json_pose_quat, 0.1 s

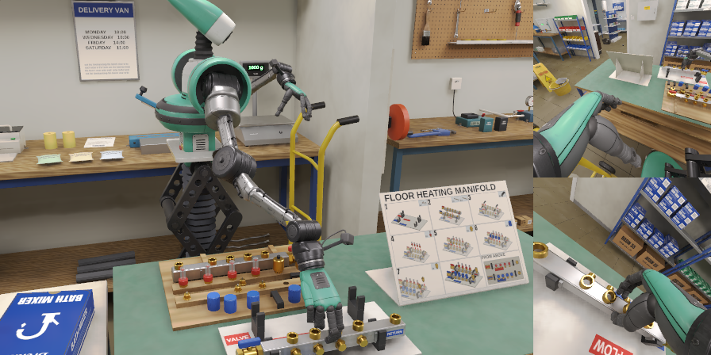R 96 -873 70, 1 0 -100, 1 -100 0, 33, tips 15 22 125, 24 70 126, 8 69 126, -10 43 56, -22 42 51. L 336 22 369, -39 -38 -84, -66 75 -3, 96, tips 15 12 123, 21 -106 124, 4 -106 125, -13 -107 122, -28 -104 102. Base. Camera -313 -1709 724, 29 90 -31, 95 -30 1
{"right": {"position": [0.096, -0.873, 0.070], "rotation": [0.001, 1.000, 0.005, 0.007], "gripper": 0.033, "thumb": [0.015, 0.022, 0.125], "index": [0.024, 0.070, 0.126], "middle": [0.008, 0.069, 0.126], "ring": [-0.010, 0.043, 0.056], "little": [-0.022, 0.042, 0.051]}, "left": {"position": [0.336, 0.022, 0.369], "rotation": [0.256, 0.335, -0.900, 0.113], "gripper": 0.096, "thumb": [0.015, 0.012, 0.123], "index": [0.021, -0.106, 0.124], "middle": [0.004, -0.106, 0.125], "ring": [-0.013, -0.107, 0.122], "little": [-0.028, -0.104, 0.102]}, "base": [0.000, 0.000, 0.000]}

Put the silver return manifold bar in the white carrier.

{"right": {"position": [0.092, -0.862, 0.090], "rotation": [0.001, 0.999, 0.048, 0.007], "gripper": 0.043, "thumb": [0.015, 0.015, 0.124], "index": [0.024, 0.077, 0.125], "middle": [0.007, 0.076, 0.125], "ring": [-0.010, 0.043, 0.058], "little": [-0.022, 0.041, 0.052]}}
